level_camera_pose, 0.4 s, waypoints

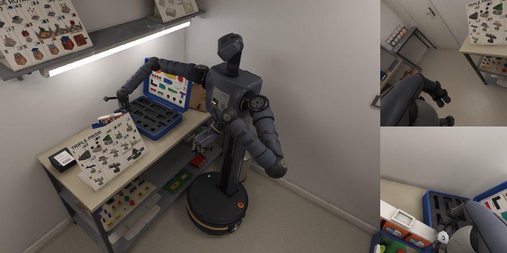R -443 984 1345, 0 100 1, -34 -1 94, 15, tips 18 31 124, 23 59 124, 6 64 125, -10 43 56, -22 42 51. L 71 804 789, 1 100 0, 94 -1 33, 21, tips 15 -29 125, 24 -65 125, 7 -65 125, -10 -41 66, -21 -39 60. Base. Camera 1192, 1 64 77, 100 -2 0
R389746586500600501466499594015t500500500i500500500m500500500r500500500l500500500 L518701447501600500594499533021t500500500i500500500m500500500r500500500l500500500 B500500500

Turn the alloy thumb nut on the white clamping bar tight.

R389746586500600501466499594013l501499500 L518701447500600500594499533022l499500499
